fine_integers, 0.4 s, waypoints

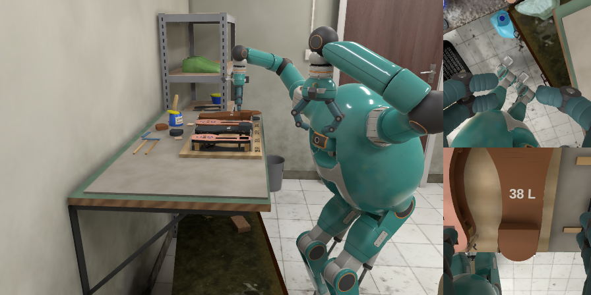R 314 -451 126, 0 0 -100, -34 -94 0, 126, tips 0 -75 146, 12 74 147, -12 74 147. L 367 273 199, 0 -1 -100, 65 -76 0, 35, tips 0 27 130, 12 -26 131, -12 -26 131. Base. Camera 890 1051 466, -29 -90 -33, -95 31 -1
31374,-45055,12628,30915,-5402,60,12610,0,-7471,14568,1151,7411,14683,-1152,7405,14678,36744,27272,19890,29402,10933,-29,3500,0,2652,12973,1151,-2553,13072,-1151,-2562,13092,0,0,0

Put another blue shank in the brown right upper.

31357,-45064,12622,30924,-5405,63,12595,0,-7499,14604,1152,7400,14691,-1151,7394,14685,36725,27264,19893,29410,10935,-21,3500,0,2615,12965,1151,-2482,13057,-1151,-2508,13078,-998,-4805,1098
